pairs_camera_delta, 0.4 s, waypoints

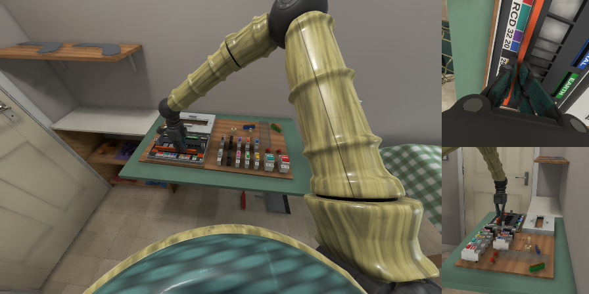R -207 5 765, 1 70 72, 14 -71 69, 7. Base. Head -12 46. Camera 627, 0 -69 -72

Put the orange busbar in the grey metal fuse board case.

position x=+1 y=+2 z=+2 rotation rx=+0.1 ry=-0.1 rz=+0.1 grip=-7 | base forward=+0 left=+0 turn_left=+0.0
